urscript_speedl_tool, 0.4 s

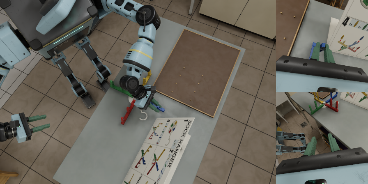R -446 887 238, 71 58 41, 50 0 -86, 37. L 62 983 326, 63 70 -34, -45 -2 -89, 14. Base. Camera 1058, -3 92 39, 100 4 0

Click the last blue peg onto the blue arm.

speedl(in_tool([0.000, 0.000, 0.000, 0.00, 0.00, 0.00]), a=5) # right
rq_move(169) # right
speedl(in_tool([0.016, -0.051, 0.024, 0.00, 0.00, 0.00]), a=5) # left
rq_move(254) # left
set_base([0.000, 0.000, 0.000])
